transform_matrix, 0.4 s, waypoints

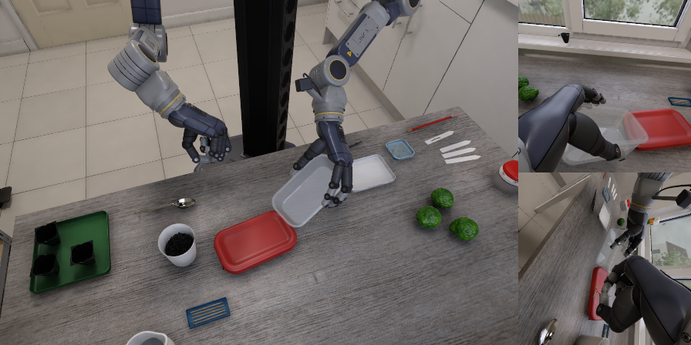R 427 147 114, 42 27 -87, -54 84 0, 0, tips 18 38 106, 20 52 108, 6 45 62, -10 42 56, -22 42 51. L 364 349 89, 63 -22 -74, -42 -91 -9, 86, tips 17 3 125, 20 -96 126, 4 -100 125, -13 -101 122, -28 -101 104. Camera 756 433 649, -53 -28 -80, -46 89 -1
right matrix: -0.728 -0.544 0.417 0.427 -0.471 0.839 0.273 0.147 -0.498 0.002 -0.867 0.114; gripper: 0.000; thumb: 0.018 0.038 0.106; index: 0.020 0.052 0.108; middle: 0.006 0.045 0.062; ring: -0.010 0.042 0.056; little: -0.022 0.042 0.051
left matrix: 0.654 -0.416 0.632 0.364 -0.366 -0.905 -0.217 0.349 0.662 -0.089 -0.744 0.089; gripper: 0.086; thumb: 0.017 0.003 0.125; index: 0.020 -0.096 0.126; middle: 0.004 -0.100 0.125; ring: -0.013 -0.101 0.122; little: -0.028 -0.101 0.104

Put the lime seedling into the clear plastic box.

right matrix: -0.728 -0.544 0.417 0.427 -0.471 0.839 0.273 0.147 -0.498 0.002 -0.867 0.113; thumb: 0.018 0.041 0.104; index: 0.020 0.049 0.105; middle: 0.006 0.045 0.063; ring: -0.011 0.043 0.056
left matrix: 0.477 -0.713 0.514 0.357 -0.571 -0.696 -0.435 0.280 0.668 -0.086 -0.739 0.082; gripper: 0.072; thumb: 0.015 -0.003 0.126; index: 0.021 -0.096 0.126; middle: 0.004 -0.099 0.126; ring: -0.013 -0.099 0.122; little: -0.027 -0.099 0.105
